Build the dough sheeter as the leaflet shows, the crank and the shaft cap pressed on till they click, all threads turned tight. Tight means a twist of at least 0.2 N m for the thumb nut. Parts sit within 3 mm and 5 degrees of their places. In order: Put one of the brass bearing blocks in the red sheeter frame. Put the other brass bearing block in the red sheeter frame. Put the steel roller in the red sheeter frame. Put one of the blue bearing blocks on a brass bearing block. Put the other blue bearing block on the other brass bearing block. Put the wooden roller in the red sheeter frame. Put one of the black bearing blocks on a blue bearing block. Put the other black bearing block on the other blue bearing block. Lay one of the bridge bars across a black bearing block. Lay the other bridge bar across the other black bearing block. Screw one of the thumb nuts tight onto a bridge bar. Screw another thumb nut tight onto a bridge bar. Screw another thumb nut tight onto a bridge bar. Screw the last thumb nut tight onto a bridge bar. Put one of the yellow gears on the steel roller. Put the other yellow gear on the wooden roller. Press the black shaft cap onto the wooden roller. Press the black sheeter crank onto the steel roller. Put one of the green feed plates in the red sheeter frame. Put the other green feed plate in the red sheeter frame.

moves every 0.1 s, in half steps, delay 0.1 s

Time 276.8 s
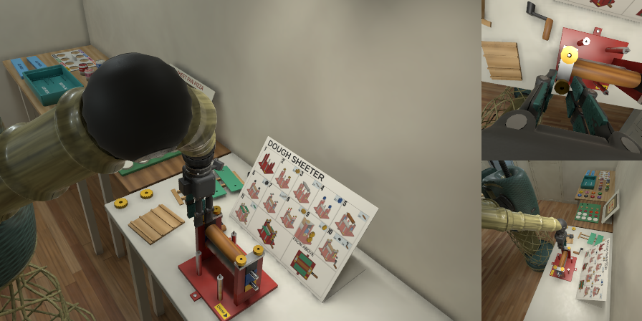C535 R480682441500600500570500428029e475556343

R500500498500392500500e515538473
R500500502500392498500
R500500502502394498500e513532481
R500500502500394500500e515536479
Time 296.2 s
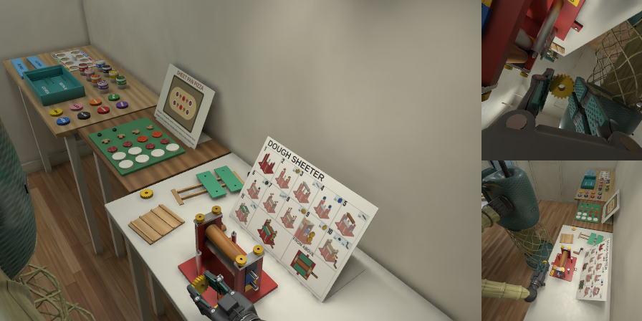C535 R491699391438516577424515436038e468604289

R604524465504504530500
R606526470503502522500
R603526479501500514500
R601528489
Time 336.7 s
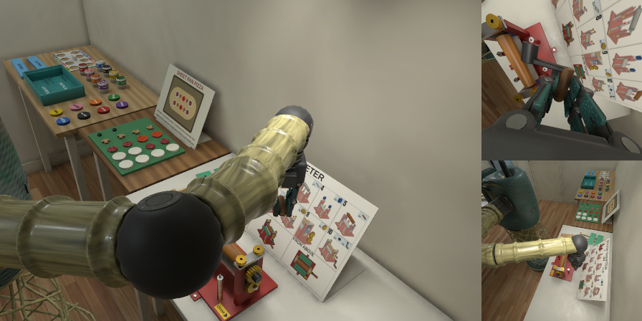C535 R534665430500600500600500505020e483585323

R537544414500448498500
R528552415500450500500
R524560417500452500500e485544449
R520570423498460500500e485548451
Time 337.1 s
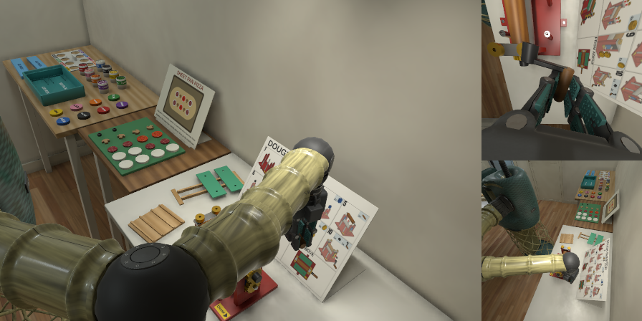C535 R542674411500600500591500541020e479593311

R514574433500470498500
R503582452500484498500
R489586471500494500500
R480582497e506528500
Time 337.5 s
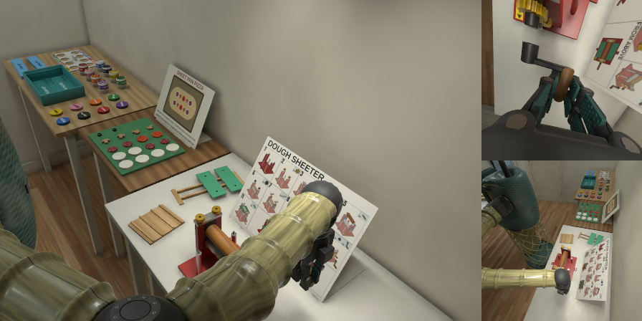C535 R545691396500600500579500561020e477602303

R475570517e510522509
R477546523e509516511
R483524519
R491508510
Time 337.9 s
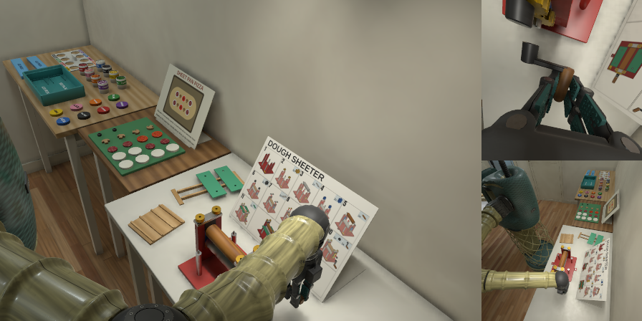C535 R541706398500600500579500561020e478607304

R496502504
hold
hold
hold
R496498504
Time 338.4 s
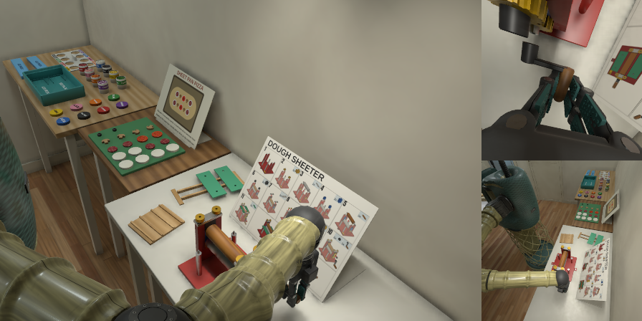C535 R540707399500600500579500561020e479607304

R494498508
R493498512500500498500
R491498512
R491498510
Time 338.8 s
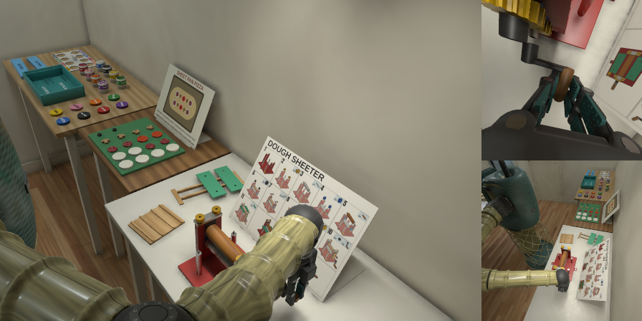C535 R539707400501600500579500561020e479607305

R491498510
R491498510
R491500510
R491498510
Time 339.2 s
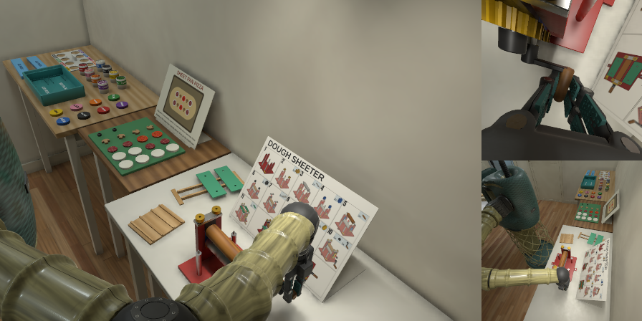C535 R537707402501600500579499561020e479606306

R491498510
R494498508
hold
hold
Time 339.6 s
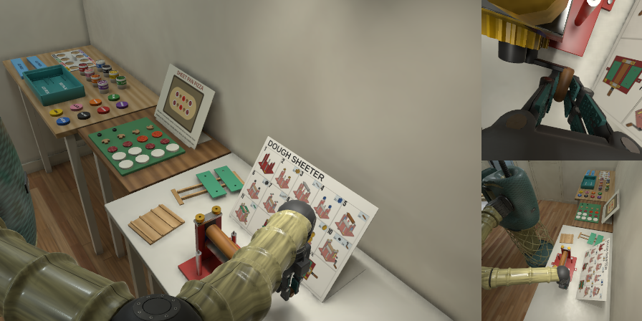C535 R536707403501600499579499561020e480606307

R498498502500500502515
hold
hold
R500494500
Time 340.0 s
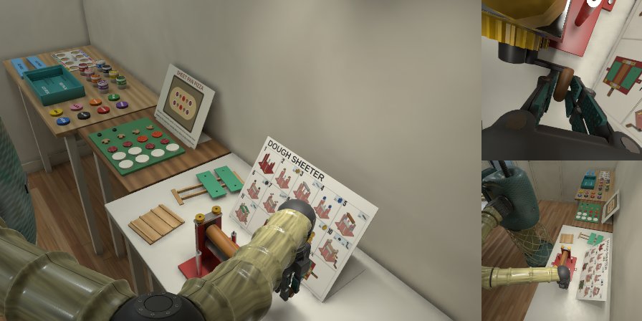C535 R536707404501600499579500562034e480606307

R500482502
R498462504
R495432510e491482489
R493406516e489474489
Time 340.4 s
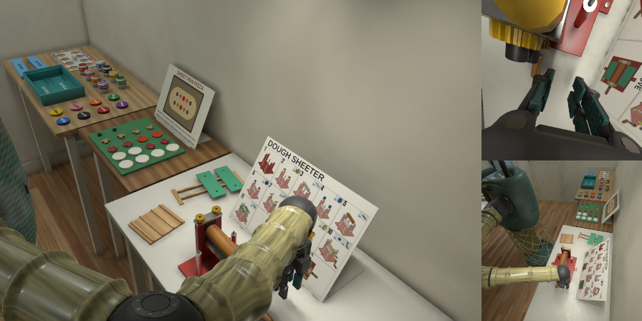C535 R536703404501600499579500562035e479604306

R491396528e492464500
R488398539500500500500e499458516
R483404557e506456530
R480414569500500500504e512458543
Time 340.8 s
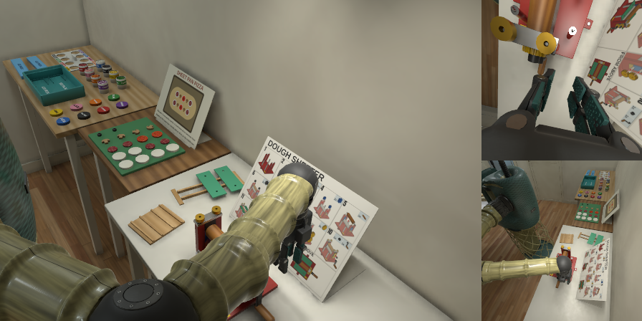C535 R534683409501600500579499562035e478597307

R476428581500502500500e519462557
R475442593500504502506e522462567
R473456599500504502500e524462577
R470466605500504500504e524468581
